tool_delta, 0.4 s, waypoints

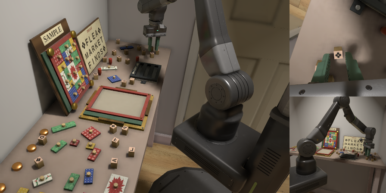R 83 520 1166, 0 100 0, -94 0 -35, 27. Camera 575, 4 58 81, 100 -7 0

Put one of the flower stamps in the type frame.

R499501526500500500500
